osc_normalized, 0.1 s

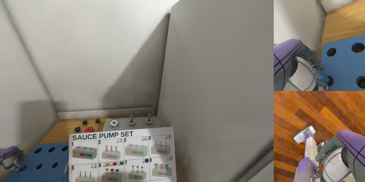R -28 -214 491, 75 44 -50, -60 12 -79, 30, tips 15 25 124, 21 69 125, 4 69 126, -12 70 122. L 292 624 843, -1 -1 -100, -70 -72 1, 26, tips 15 -26 124, 24 -67 126, 6 -68 125, -10 -40 66. Base. Camera 172 18 1356, 88 17 -45, 20 -98 0

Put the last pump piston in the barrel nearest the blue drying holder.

[0.000, 0.000, 0.000, 0.000, 0.000, 0.000, 0.38, 0.000, 0.000, 0.000, 0.000, 0.000, 0.000, 0.000, 0.000, 0.000, 0.000, 0.000, 0.000, 0.000, 0.000, -0.007, 0.000, 0.000, 0.000, 0.45, 0.000, 0.000, 0.000, 0.000, 0.000, 0.000, 0.000, 0.000, 0.000, 0.000, 0.000, 0.000, 0.000, 0.000, 0.000]
